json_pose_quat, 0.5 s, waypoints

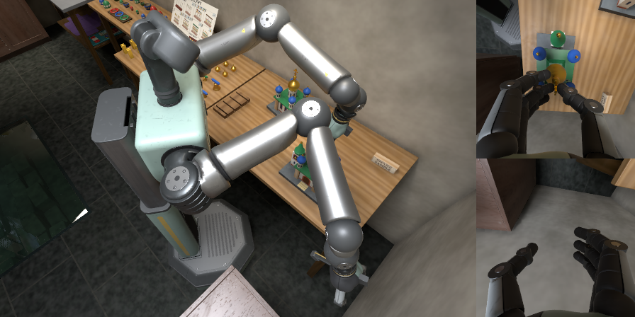R 466 -490 1003, 25 -23 -94, 67 74 0, 59, tips 0 -39 145, 23 38 146, 0 38 147, -23 38 147. L 549 -20 1074, -8 12 -99, 83 56 -1, 2, tips 0 11 145, 23 -17 146, 0 -9 146, -23 -17 146. Base. Camera 177 -573 1865, 5 56 -82, 99 -16 -5
{"right": {"position": [0.466, -0.490, 1.003], "rotation": [0.163, 0.355, 0.918, -0.064], "gripper": 0.059, "thumb": [0.000, -0.039, 0.145], "index": [0.023, 0.038, 0.146], "middle": [0.000, 0.038, 0.147], "ring": [-0.023, 0.038, 0.147]}, "left": {"position": [0.549, -0.020, 1.074], "rotation": [0.065, -0.470, -0.879, -0.031], "gripper": 0.002, "thumb": [0.000, 0.011, 0.145], "index": [0.023, -0.017, 0.146], "middle": [0.000, -0.009, 0.146], "ring": [-0.023, -0.017, 0.146]}, "base": [0.000, 0.000, 0.000]}

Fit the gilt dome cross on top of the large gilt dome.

{"right": {"index": [0.023, 0.038, 0.147], "middle": [0.000, 0.038, 0.146]}, "left": {"position": [0.549, -0.020, 1.073], "gripper": 0.024, "thumb": [0.000, 0.022, 0.145], "index": [0.023, -0.025, 0.146], "middle": [0.000, -0.019, 0.146], "ring": [-0.023, -0.025, 0.146]}}
